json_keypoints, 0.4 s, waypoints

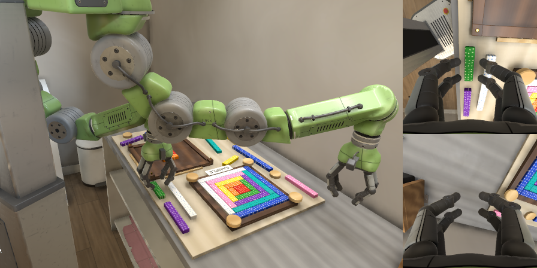R 389 -690 139, 0 0 -100, 13 99 0, 33, tips 18 -25 147, 18 25 147, -18 25 146, -18 -25 147. L 229 -163 54, 1 1 -100, 90 -44 0, 33, tips 18 25 146, 18 -25 146, -18 -25 146, -18 25 146. Base. Camera -375 -681 594, 78 47 -42, 53 -84 5
{"right": {"points": [389.7, -690.4, 258.8, 386.0, -716.3, 138.7, 393.0, -663.4, 138.9], "thumb": [18.4, -24.7, 147.0], "index": [18.4, 24.6, 146.7], "middle": [-18.4, 25.0, 146.2], "ring": [-18.4, -24.8, 146.5]}, "left": {"points": [228.3, -163.9, 173.9, 252.9, -174.7, 53.9, 205.0, -151.2, 53.8], "thumb": [18.4, 24.8, 146.4], "index": [18.4, -24.5, 146.2], "middle": [-18.4, -25.0, 146.0], "ring": [-18.4, 24.6, 146.3]}, "base": [0.0, 0.0, 0.000]}

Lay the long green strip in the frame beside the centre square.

{"right": {"points": [390.1, -690.0, 258.9, 386.4, -715.8, 138.8, 393.4, -663.2, 139.0], "index": [18.4, 24.5, 146.8], "middle": [-18.4, 24.4, 146.1], "ring": [-18.4, -25.3, 146.5]}, "left": {"points": [226.9, -164.0, 163.0, 250.7, -175.6, 43.0, 203.2, -152.0, 43.0], "thumb": [18.4, 24.0, 146.4], "index": [18.4, -24.8, 146.1], "middle": [-18.4, -24.8, 145.9], "ring": [-18.4, 24.4, 146.2]}, "base": [0.1, -0.2, 0.001]}
